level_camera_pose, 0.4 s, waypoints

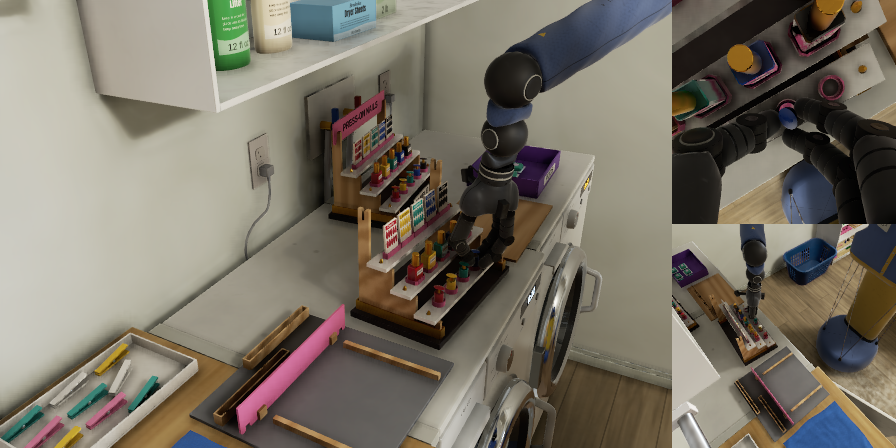R 248 632 1071, -9 98 15, 93 3 36, 5, tips 0 -14 177, 15 18 179, -15 9 178. Camera 720, -2 46 89, 100 4 0
R562658518491598515593503536005t500500500i500500500m500500500

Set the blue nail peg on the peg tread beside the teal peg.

R562659518491598515594503535004m500501500
